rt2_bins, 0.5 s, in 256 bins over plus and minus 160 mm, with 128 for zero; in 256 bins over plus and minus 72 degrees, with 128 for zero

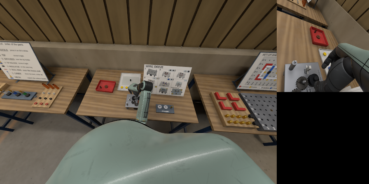R 525 -193 160, 1 0 -100, 94 33 1, 27, tips 19 24 149, 19 89 150, 8 53 90, -13 48 80. Base. Head -26 56. Camera 94 -32 888, 50 -25 -83, -44 -90 0

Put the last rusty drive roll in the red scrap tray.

0 86 102 114 128 128 140 195 128 128 128 128 128 128 128 128 128 128 128 128 128 128 128 128 128
